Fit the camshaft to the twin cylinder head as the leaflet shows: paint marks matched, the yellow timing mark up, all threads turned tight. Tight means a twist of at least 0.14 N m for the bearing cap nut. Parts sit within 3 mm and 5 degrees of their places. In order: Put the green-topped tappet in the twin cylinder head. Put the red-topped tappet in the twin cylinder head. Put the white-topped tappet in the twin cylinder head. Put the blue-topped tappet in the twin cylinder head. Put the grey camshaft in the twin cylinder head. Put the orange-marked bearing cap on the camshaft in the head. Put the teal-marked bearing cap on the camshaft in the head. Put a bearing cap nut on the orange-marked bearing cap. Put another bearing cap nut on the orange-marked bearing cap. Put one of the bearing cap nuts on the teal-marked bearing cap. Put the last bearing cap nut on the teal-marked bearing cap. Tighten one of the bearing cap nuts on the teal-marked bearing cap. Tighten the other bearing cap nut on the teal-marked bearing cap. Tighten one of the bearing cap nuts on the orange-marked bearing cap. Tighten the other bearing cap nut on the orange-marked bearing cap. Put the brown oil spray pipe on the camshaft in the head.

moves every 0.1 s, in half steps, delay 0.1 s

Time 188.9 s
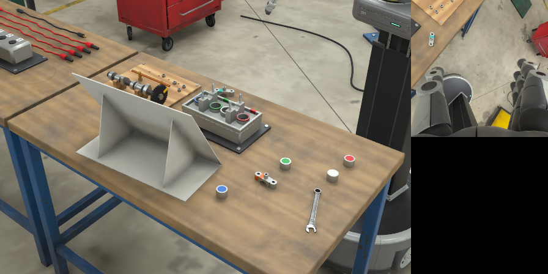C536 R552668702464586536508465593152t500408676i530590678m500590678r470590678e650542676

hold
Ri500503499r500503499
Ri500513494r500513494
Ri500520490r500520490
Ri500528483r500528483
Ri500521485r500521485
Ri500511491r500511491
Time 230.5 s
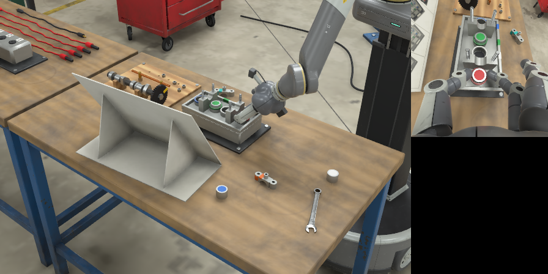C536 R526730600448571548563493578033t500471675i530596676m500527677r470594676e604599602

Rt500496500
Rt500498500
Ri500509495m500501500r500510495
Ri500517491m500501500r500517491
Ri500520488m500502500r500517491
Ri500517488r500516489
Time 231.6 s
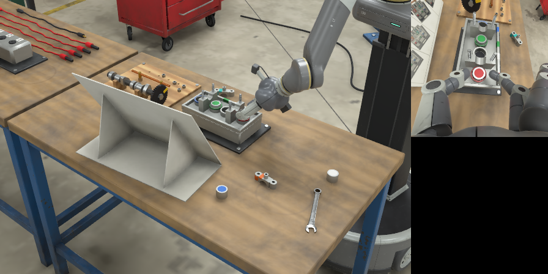C536 R529725598445571545558493581044t500466676i530625657m500533678r470623658e606595603

R545484465502466501500
R548486463502466501500
R547490465500466500500
R544492466500466500500i500500499
R543494464500464500500
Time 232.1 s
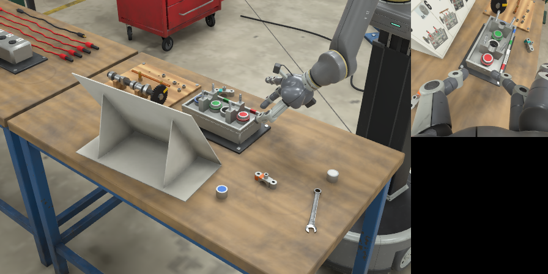C536 R541721588433570525527492596048t500463676i530624657m500535678r470625657e620585602

R544496462500464500500i500501499
R545498465500466500500i500503497
R544498466498466499500i500503497
R544500466498464499500i500505496
R544502466500464500500
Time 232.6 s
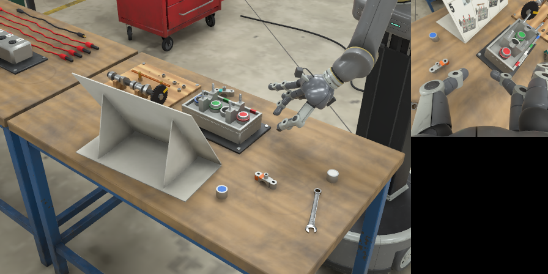C536 R553720577429571501493492599048t500463676i530620661m500535678r470625657e630580602

R543506464500464500500e501492507
R543508464500464500500e492494508
R541508465498466499500i500502498
R541510463498466499500
R543512464500464500500
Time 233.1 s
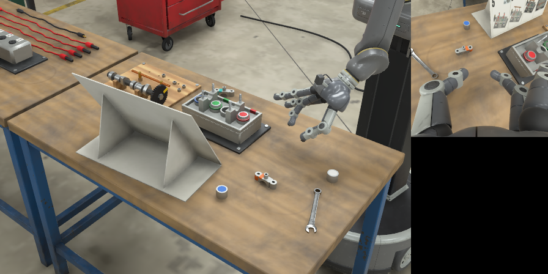C536 R566722566433571477460492591048t500463676i530623658m500535678r470625657e632578603

R543514464500464500500
R541516465498464499500
R540518467498464499500
R541518465498464499500i500503497
R539520462498464499500
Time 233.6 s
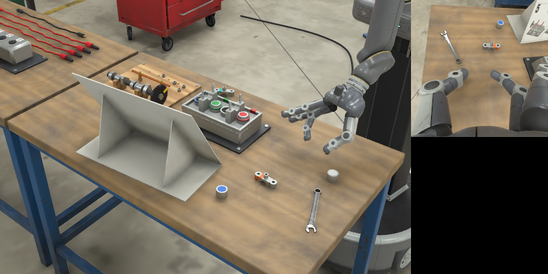C536 R578726555445570455432492572048t500463676i530623659m500535678r470625657e627580603

R539522464500464500500
R537524468500466500500
R525526476498476499500
R514526486499486497500
R505518493
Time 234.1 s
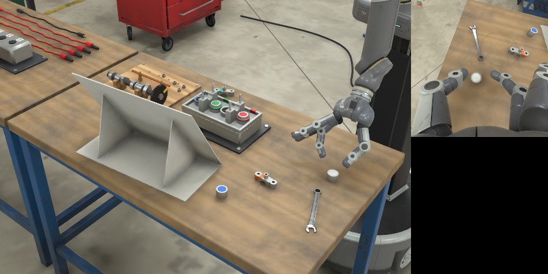C536 R588733547460570442414492550048t500463676i530622659m500535678r470625657e621586601

R501508498500498500500
R501502498
hold
hold
hold
R497516501500498500500
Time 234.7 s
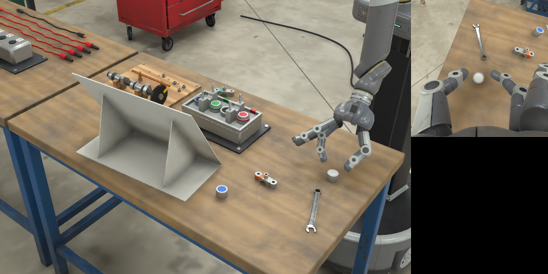C536 R589735546461570441413492549048t500463676i530622659m500535678r470625657e619588600

R497532501
R499538502
R499534502499500497500
R499530502
R499528502
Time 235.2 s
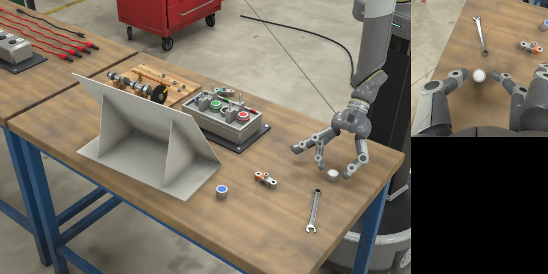C536 R588743546462571440413493548048t500463676i530622659m500535678r470625657e616595598

R500516500
hold
hold
Rt500504500i500502498m500496500
Rm500495500
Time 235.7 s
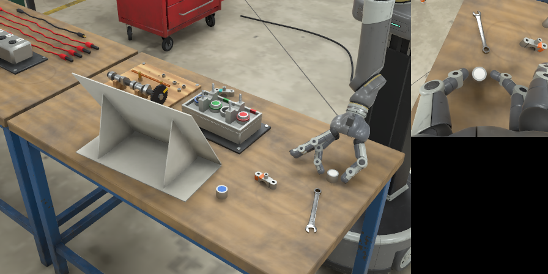C536 R588746546462571440413494548048t500463676i530622659m500535678r470625657e614599596

Rt500504500
R500500500t500504500i500503497m500495500
Rt500504500m500495500
Rt500504500
Rt500504500m500495500
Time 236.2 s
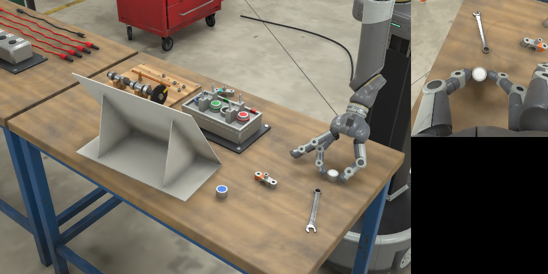C536 R588746546462571440413494548035t500469675i530621660m500527678r470625657e614599596

Rt500504500m500496500
Rt500504500m500499500
Rt500502500m500495499r500499501
Rt500507498i500500499m500486496r500494505
Rt500513496i500497503m500478492r500493506
Rt500514495i500494505m500477491r500493506
Rt500516495i500494505m500477491r500492506
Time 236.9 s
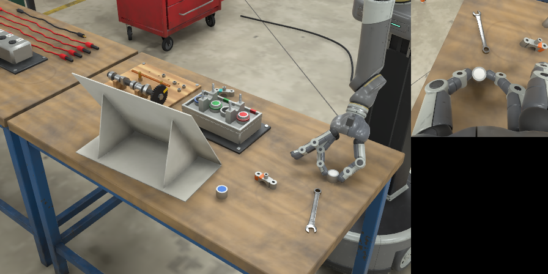C536 R588746546462571440413494548027t500472676i530618663m500523678r470620661e614599596

Ri500493505r500492506
Ri500494504r500492506
Ri500496503r500492505
R499496502i500495503r500492505
R495478507500496500500e505478509
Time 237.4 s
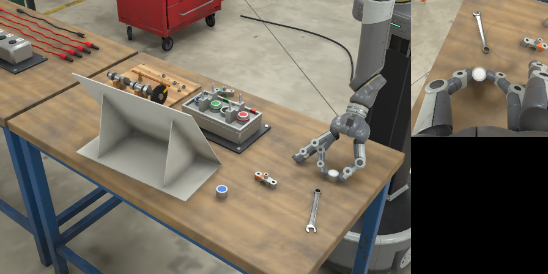C536 R588746546462571440412494548026t500473676i530609669m500523678r470609669e614599596

R484456513499492502500i500498501r500493504e494458526
R464444530500482500500i500497501e461448553
R443442548500472500500
R437448554500468500500i500496502r500497501
R439454553501468498500i500494503
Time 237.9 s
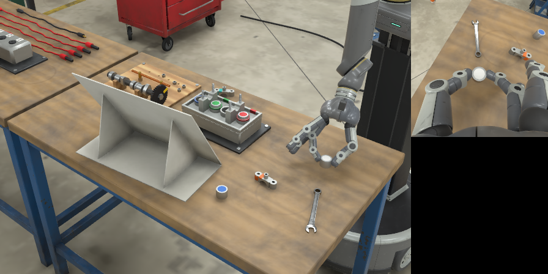C536 R581735552470570436407493536026t500473676i530603673m500523678r470600674e607588607

R443456550501470498500
R445460549498472499500r500497501e454470579
R444462546498472499500i500497501e465476570
R442462545500470500500e479480552
R441464549501470498500e493486527
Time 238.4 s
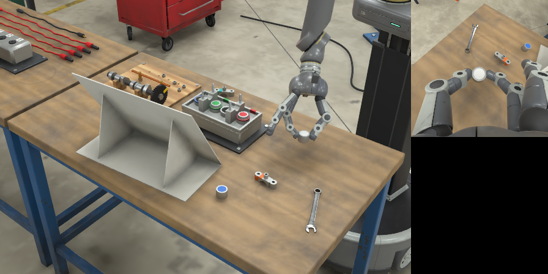C536 R566723565488570430401493509026t500473676i530597676m500523678r470596676e593578629

R440464551501470498500e492494518
R437464554500468500500e480500527
R431464558500464500500e469510533
R427468561501464498500e464520530
R427472561501464498500
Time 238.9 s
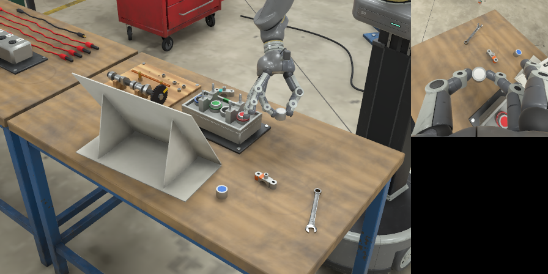C536 R549712580510570430403492478026t500473676i530596676m500523678r470595676e589577637

R428476559500464500500
R430482560500464500500
R431490558501464498500
R429498555500466500500
R429506555500466500500
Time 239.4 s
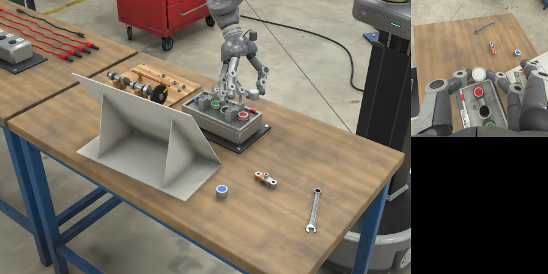C536 R530706597534571438416493446026t500473676i530596676m500523678r470595676e576588644

R437518554500466500500
R443538548500470500500
R452552537500478500500
R471560523498486499500
R487560510
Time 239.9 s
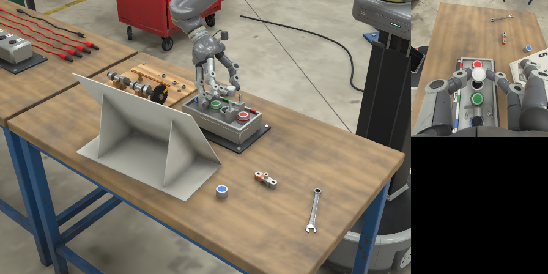C536 R513714611551571451436494424026t500473676i530596676m500523678r470595676e562614652

R497544501499500502500
R499524497
R500512500
R500506500
hold
